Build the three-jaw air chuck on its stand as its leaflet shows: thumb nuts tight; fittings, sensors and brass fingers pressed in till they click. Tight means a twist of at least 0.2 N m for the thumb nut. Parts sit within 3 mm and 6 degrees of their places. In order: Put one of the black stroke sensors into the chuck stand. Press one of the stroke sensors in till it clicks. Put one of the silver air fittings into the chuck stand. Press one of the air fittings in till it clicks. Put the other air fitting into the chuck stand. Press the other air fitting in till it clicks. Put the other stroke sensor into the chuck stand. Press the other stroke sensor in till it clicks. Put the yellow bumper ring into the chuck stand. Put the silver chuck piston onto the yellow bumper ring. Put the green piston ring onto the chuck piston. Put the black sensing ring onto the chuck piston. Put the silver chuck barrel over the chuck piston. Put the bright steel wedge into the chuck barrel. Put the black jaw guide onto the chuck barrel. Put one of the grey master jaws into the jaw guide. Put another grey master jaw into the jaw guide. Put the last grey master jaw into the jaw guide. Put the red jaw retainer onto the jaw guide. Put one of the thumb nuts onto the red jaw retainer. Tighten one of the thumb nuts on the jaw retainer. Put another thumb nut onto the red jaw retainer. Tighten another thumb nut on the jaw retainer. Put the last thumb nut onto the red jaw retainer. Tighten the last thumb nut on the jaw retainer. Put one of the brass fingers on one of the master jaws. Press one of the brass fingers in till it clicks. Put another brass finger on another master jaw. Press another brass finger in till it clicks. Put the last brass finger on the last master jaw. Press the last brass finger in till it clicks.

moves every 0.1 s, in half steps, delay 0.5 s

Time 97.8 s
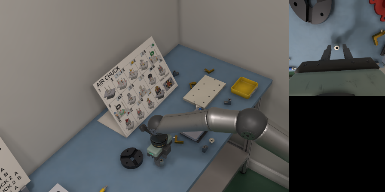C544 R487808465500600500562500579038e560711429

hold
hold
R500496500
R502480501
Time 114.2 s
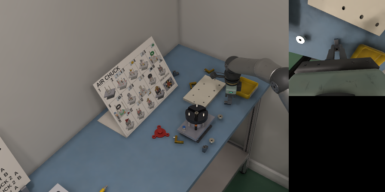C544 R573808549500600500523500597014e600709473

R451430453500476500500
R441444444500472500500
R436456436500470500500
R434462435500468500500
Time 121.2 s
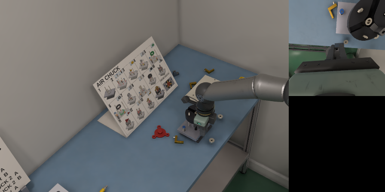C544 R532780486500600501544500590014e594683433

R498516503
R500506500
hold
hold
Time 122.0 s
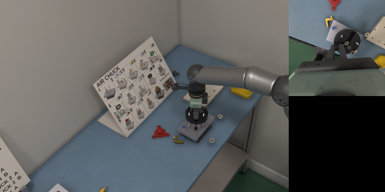C544 R527777501500600500516500599014e589689442

R500514500
R500510500
hold
R500502500
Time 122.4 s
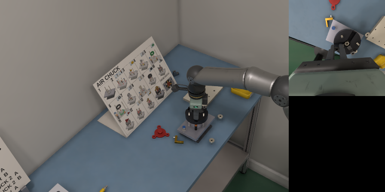C544 R527779501501600501516499599014e589690442

hold
hold
R500502500501500498510
R500502500501500498508
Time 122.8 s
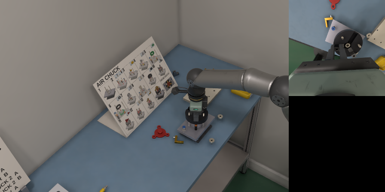C544 R527782501501600501516499599014e588691442

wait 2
R500488500
R500470500
R500450504502498501500
R501436510504494500500
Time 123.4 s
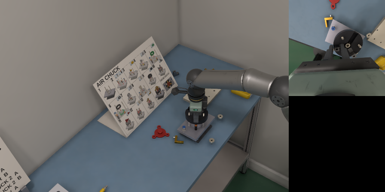C544 R527782501501600501515499599022e588691442

R503444530510484499500
R504468554518470497500
R504492573524462496507
R505502579529458495500
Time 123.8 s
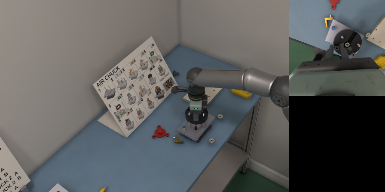C544 R527777501501600501515499599022e589689441

R506506581530456490500
R505508583531454489500
R505510583530456486500
R506506581531458484500
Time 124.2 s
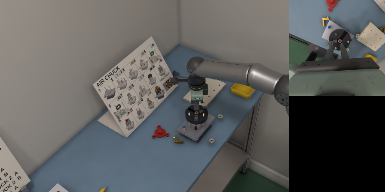C544 R528768510501599512498488599022e591689442

R503506582530458481500
R505506583530460479500
R505506583531462477500
R503506582531462477500
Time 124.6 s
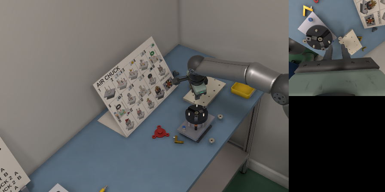C544 R529769529501594534464469588029e589692446

R498508579528462477500
R496510578528462477500
R491512575528462477500
R486512571529462480500
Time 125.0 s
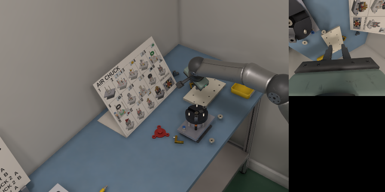C544 R531770547501584554434460563029e587696450

R483516572528464482500
R480516570528464482500
R476518565527464484500
R472520560527466486500
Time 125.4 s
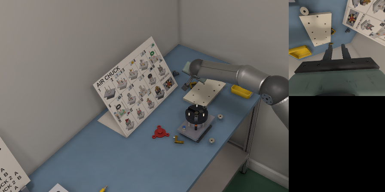C544 R530772564496571571413463532029e584703456

R470520559528468489500
R467522557528468489500
R468522555528470489500
R464520553530470490500e446618507
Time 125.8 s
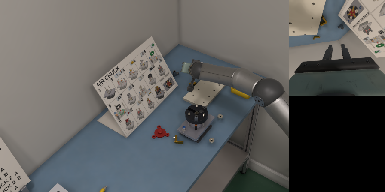C544 R526775580485556581403474499029e581712462

R465514544527474491500
R474510531522482495500
R483506516514490497500
R490504505
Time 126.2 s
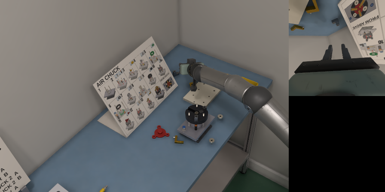C544 R520780593469541586405487472029e572729465

hold
hold
hold
hold
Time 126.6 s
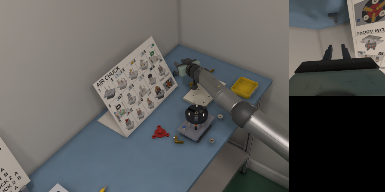C544 R514783602457529586411499455029e568747468

Re507490504
Re514480511
Re516480512
Re517482511
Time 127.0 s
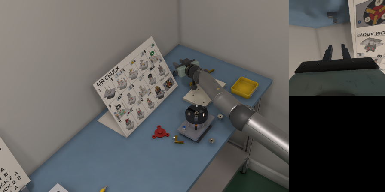C544 R514783602456528586411500455029e568748468

Re516484512
Re514486508
R499500502e516490512
R495506508e516508517
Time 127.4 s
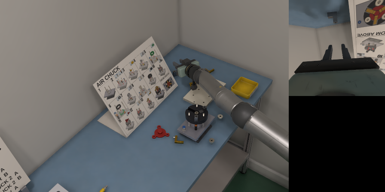C544 R514783602457528586411500455029e570745470

R492508516e517526522
R488514519502500501500e518538528
R489514521e524546529
R486516519500498500500
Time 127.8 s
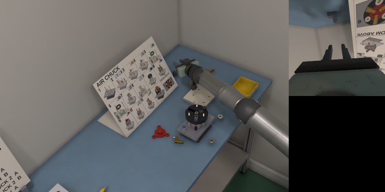C544 R513784602457528586411500455029e573742472

R489512517500498500500
R497504512
R501500506
hold
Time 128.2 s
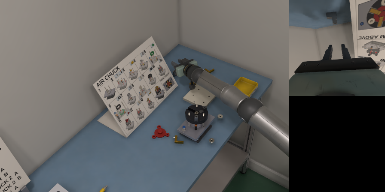C544 R511786606457527586411500455029e578750478

R500500500
hold
R500508500e497508498
R500526500e498524496
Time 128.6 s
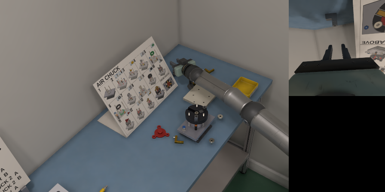C544 R510787609456527586411500454029e582759482

R498542499e498538499
R500546500e500542500
R500536500e500536500
R500532500e500534500
R500532500e500534500
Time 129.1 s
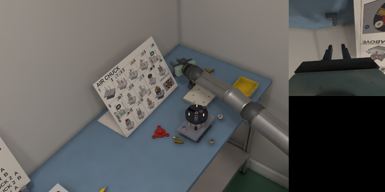C544 R510789609456527586411500454029e581761482

R500526500e500528500
Re500512500
hold
hold
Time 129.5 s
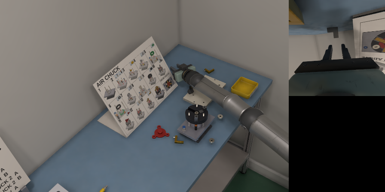C544 R510798609456527586411500454029e581770482

hold
R500502500
R500502500
R500508500
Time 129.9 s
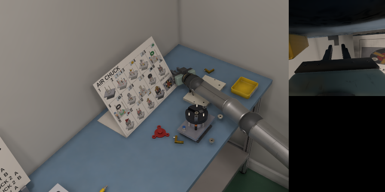C544 R510802609456527586411500454029e581773481

R500514500
R500514500
R500508500
R500502500
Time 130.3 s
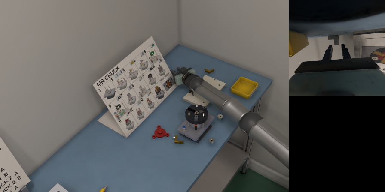C544 R510802609456527586411500454029e581773482

hold
R500502500500502500477
hold
R498500499
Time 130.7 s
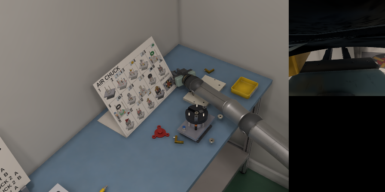C544 R510805609456527586411500454029e581775482

hold
R500494500
R500476500
R500456500
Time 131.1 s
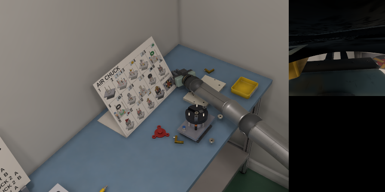C544 R510805609457527586411500455014e581776481

R501444498
R501440498
R504438493498502499500
R508442484497506498500
R512440470494512499500
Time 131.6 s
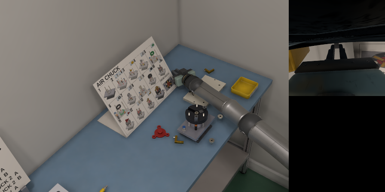C544 R510801609457527586411500455014e581772481

R520444461492516497500
R527452453492520497500
R527460449492524497500
R523464441493526496500
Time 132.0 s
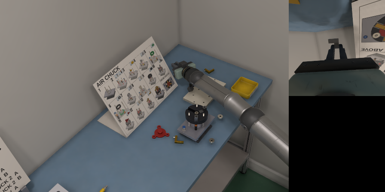C544 R511788608458528586410500456014e580759478

R519466432495526497500
R511470418497524498500
R502474407498522499500
R490480399501520498500
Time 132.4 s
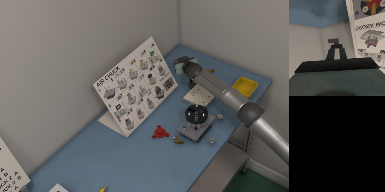C544 R515777598469533589405499468014e572742464

R480486396501518498500
R474492394503516499500
R471496395503514499500
R470496394504514498500
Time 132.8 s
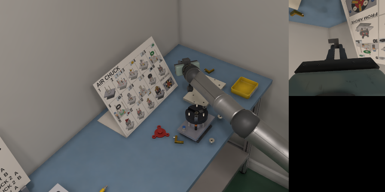C544 R519770582486537592401500485014e561734443

R471496395504514498500
R470496394504512500500e482528408
R471500395504512500500
R472504393506510499500
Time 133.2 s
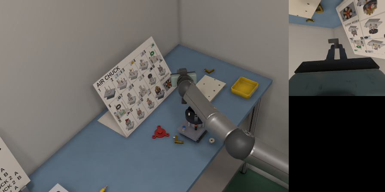C544 R515767559497536593400500497014e553735420

R474510394504508498500
R474516394504508498500
R474522394e502536421
R476528395503504499500e506538422
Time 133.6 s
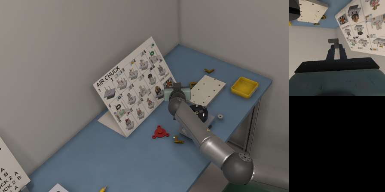C544 R508766535506534594400499507014e549740399

R477534396504502500500
R479542402
R480552407503500499500
R483570426
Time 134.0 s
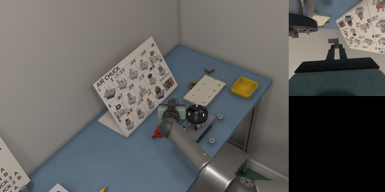C544 R503769512512531594401500513014e549746381

R489586446
R495592471501500498500e496562481
R497586489e495560490
R498566496e494544499
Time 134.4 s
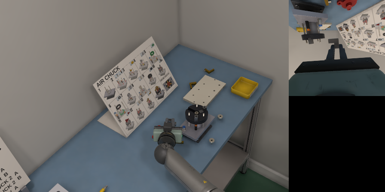C544 R498777490513529595401499513014e552754366

R500540500
R500518500
hold
hold
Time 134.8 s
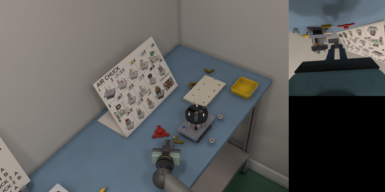C544 R496796480513527595401500514014e552766360

R500504500
R500508500
R500508500
R500506500
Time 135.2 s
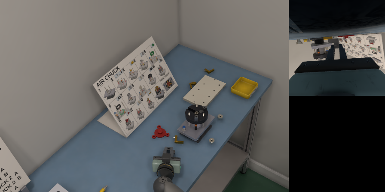C544 R496803479513528595401500513014e551770360

hold
hold
hold
R500500500499500502510
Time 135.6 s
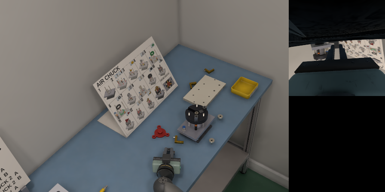C544 R496805479513528595401500513014e551770361

R500500500499500502508
hold
hold
R500490500
R500470500498502503500
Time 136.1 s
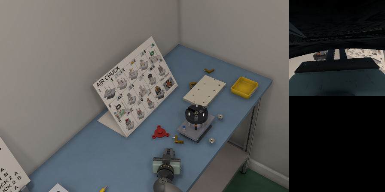C544 R496805479513528595401500513015e551770361

R502452501490506515500
R501444503480510532500
R501450503472516541500e508410529
R501468503467520545500e508416536
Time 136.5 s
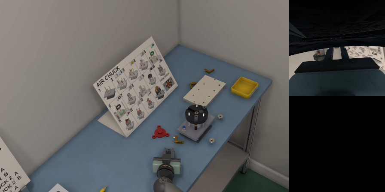C544 R496805479513528595401499513022e551770361

R501484503467524545508e507426542
R501490503465528544500e506436546
R497496501465530542500
R500500500466534540500
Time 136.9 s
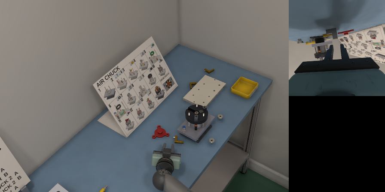C544 R496794480512540591403484520022e552754364

R500504500465536537500
R500504500464538534500
R499506497464540532500
R499506497463542526500
